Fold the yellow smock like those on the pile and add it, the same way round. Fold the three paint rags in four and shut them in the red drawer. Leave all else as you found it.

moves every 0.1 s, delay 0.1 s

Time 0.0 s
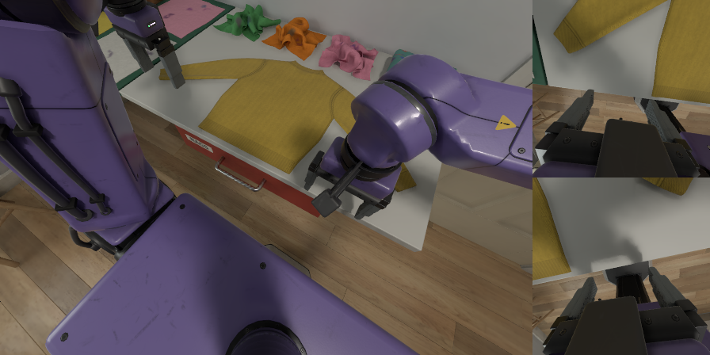C562 R533588285500600500583500444094e603529238 L442574356500600500583500444094e472500280 E534562

hold
R508498498
R521496494
R536494490
R545493488
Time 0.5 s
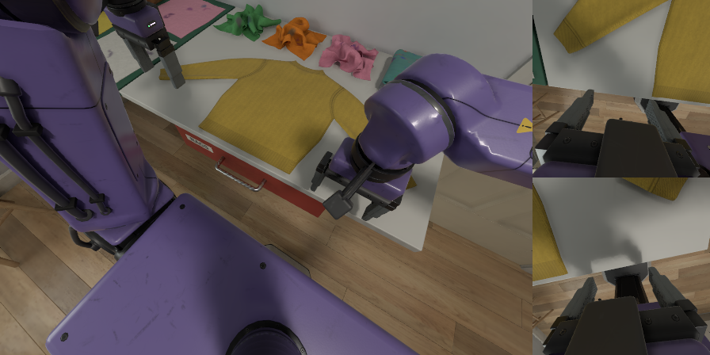C562 R536588284500600500583500444094e605529236 L442574356500600500583500444094e472500280 E534562

R551491486
R555491485
R558490484
R561490484
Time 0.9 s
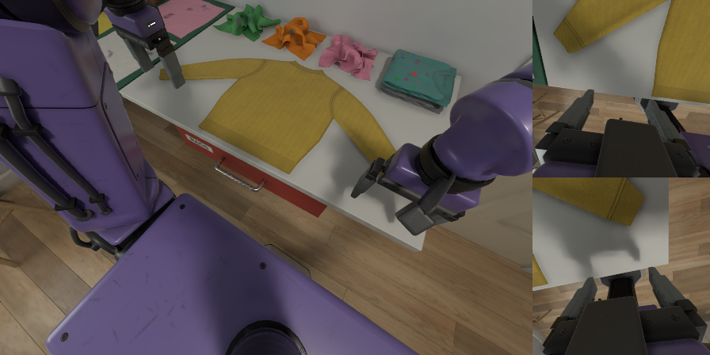C562 R556584278499600500583501444094e614532220 L442574356500600500583500444094e472500280 E534562

R561489483
R560490483
R557490484
R554491486
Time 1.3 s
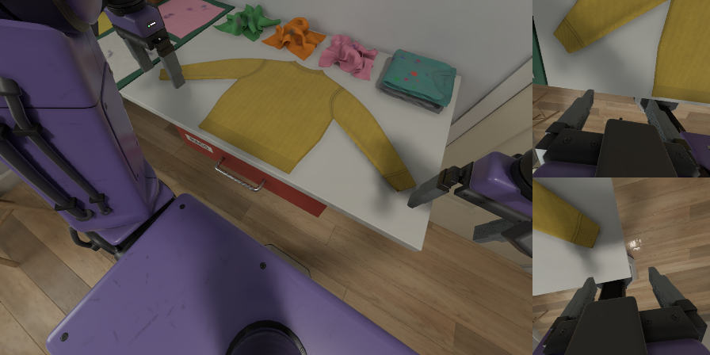C562 R578581272499600501583501444094e619537201 L442574356500600500583500444094e472500280 E534562

R549491487
R544492489
R532494492
R517497496
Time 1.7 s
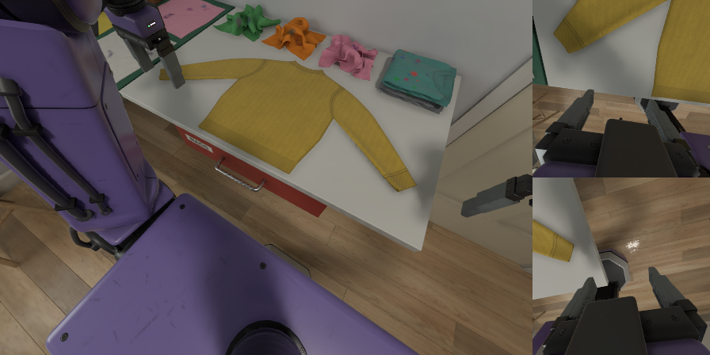C562 R596578267499600501583501444094e620541190 L442574356500600500583500444094e472500280 E534562

hold
hold
hold
hold
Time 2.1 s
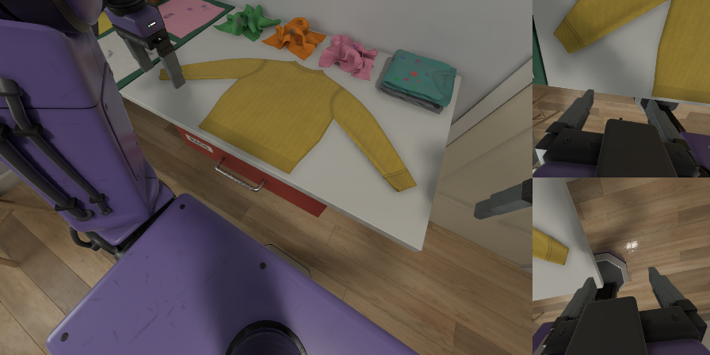C562 R598577267500600500583500444094e620542188 L442574356500600500583500444094e472500280 E534562

E490494
E465479
E434461
E409447
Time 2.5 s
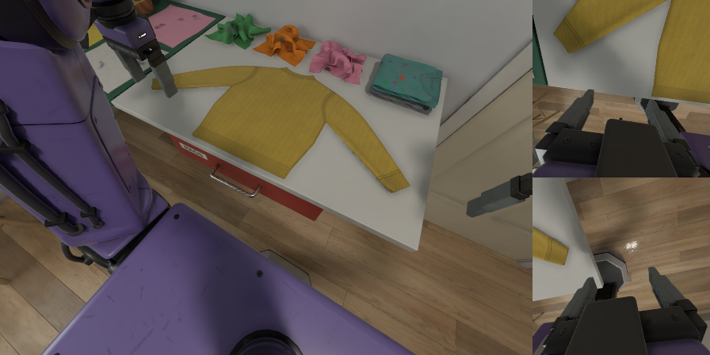C560 R596578273500600500586500450094e623543196 L433575351500600500586500450094e469500277 E530560

E404444
E421453
hold
hold
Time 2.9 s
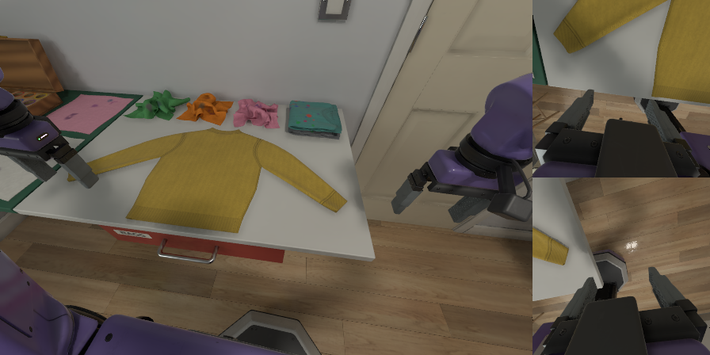C547 R575582301500600500599500484094e628547239 L395579315500600500599500484094e455505259 E508547

hold
hold
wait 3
R500499500 L500499500
R500496500e501498500 L500496500e500496500
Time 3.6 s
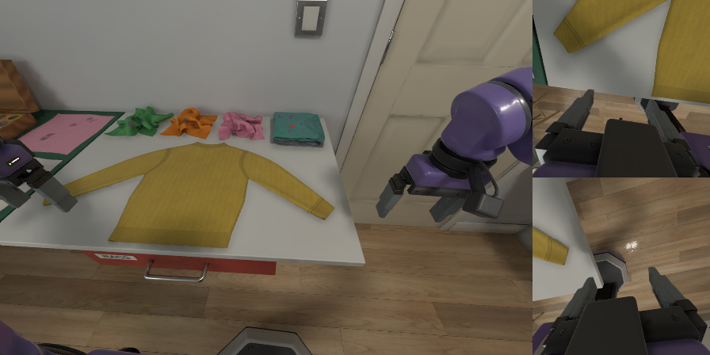C545 R571583304500600500599500489094e627547245 L391579310500600500599500489094e454505257 E506546

R500491500e501493500 L500491500e500491500
R500486500e501487500 L500486500e500485500
R500481499e500481500 L500481500e500480500
R500476499e500476500 L500476500e500477500
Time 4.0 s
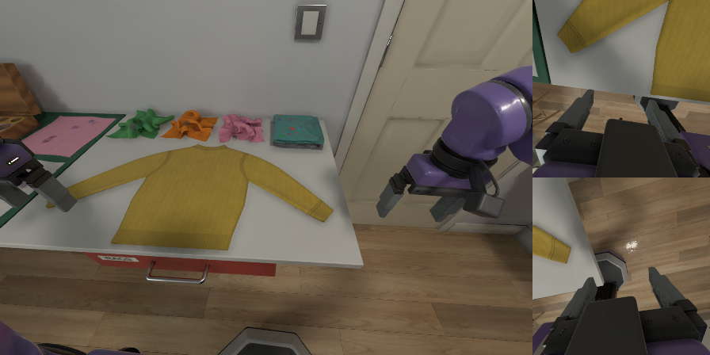C545 R571583304500600500599500489094e627549245 L391579310500600500599500489094e454506257 E506546

R500471500e499473500 L500471500e500475499
R500469500e499473500 L500469499e500475498
R500472500e499474500 L500472500e500475499
R500474500e500475500 L500475500e500475500
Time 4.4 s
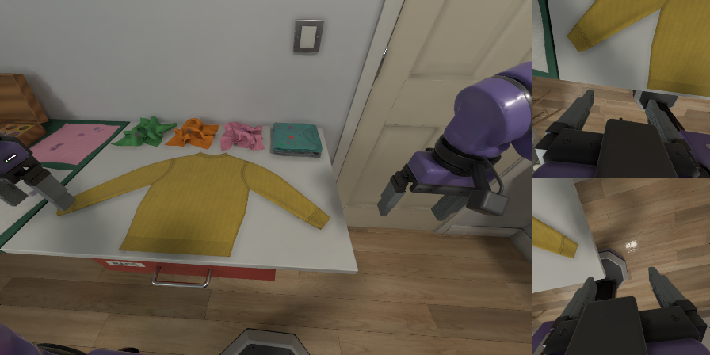C545 R571581304500600500599500489094e627548245 L391578309500600500599500489094e454506256 E506546

R500476500e500475500 L500476500e500475500
R500475500e500475500 L500475500e500475500
R500475500e500475500 L500474500e500475500
R500475500e500475500 L500475500e500475500
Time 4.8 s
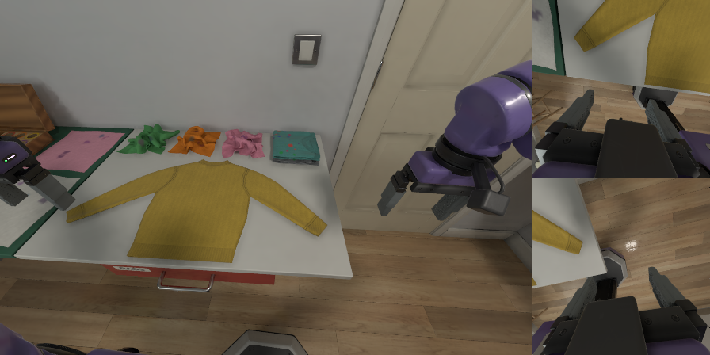C545 R571581304500600500599500489094e627548245 L391578309500600500599500489094e454506256 E506546

R500475500e500475500 L500475500e500475500
R500475500e500475500 L500475500e500475500
R500476500e500476500 L500476500e500475500
R500476500e500476500 L500476500e500475500
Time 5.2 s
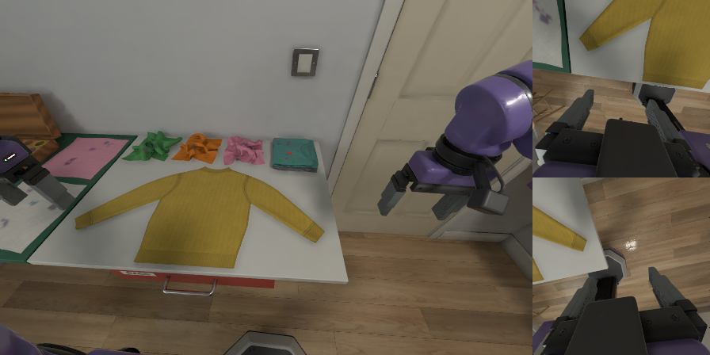C545 R571581304500600500599500489094e627548245 L391577310500600500599500489094e454506256 E506546

R500475500e500475500 L500475500e500475500
R500475500e500475500 L500475500e500475500
R500475500e500475500 L499475500e500475500
R500475500e500475500 L500475500e500475500
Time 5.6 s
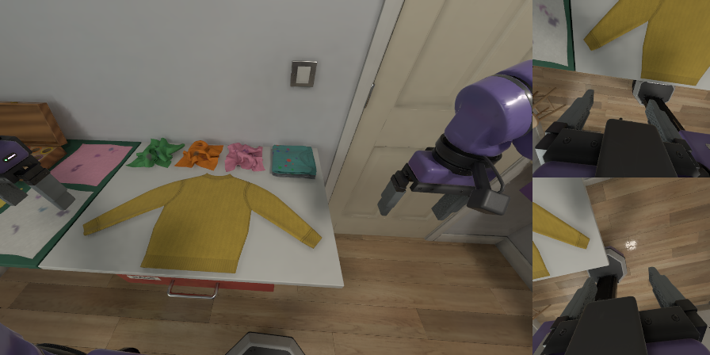C545 R571581304500600500599500489094e627548245 L391578310500600500599500489094e454506256 E506546

R500475500e500475500 L500475500e500475500
R500476499e500476500 L500476500e500475500
R500476499e500476500 L500476500e500476500
R500476500e500476500 L500476500e500476500
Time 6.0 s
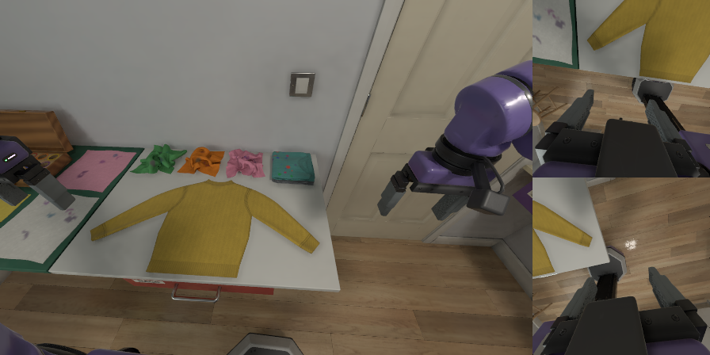C545 R571581304500600500599500489094e627548245 L391578310500600500599500489094e454506256 E506546

R500477500e500476500 L500478500e500476501
R500481500e501478500 L500481500e500476502
R500487500e501483500 L500487499e500481502
R500493500 L500492499e500489501
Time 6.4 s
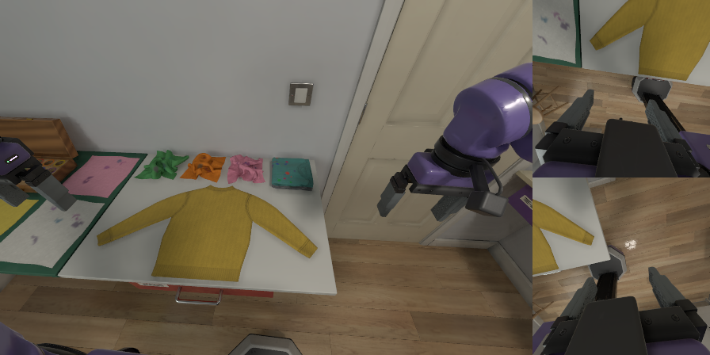C545 R571582304500600500599500489094e627548245 L391579310500600500599500489094e454506256 E506546

hold
hold
hold
B500500502
B500500507
